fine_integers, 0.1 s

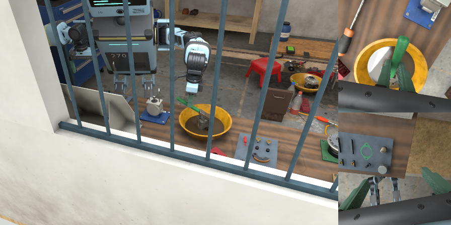R 392 -181 166, 0 0 -100, 0 -100 0, 110. L 681 355 148, -2 -8 -100, -99 16 0, 16. Base. Camera 1686 266 846, -80 0 -60, 0 100 -1
39247,-18109,16600,31416,-2,21,11000,68090,35486,14775,19910,-23452,796,1580,0,0,0

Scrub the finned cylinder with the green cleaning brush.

39259,-18065,16608,31415,6,24,11000,67391,35584,14674,19855,-23467,922,0,3,5,1
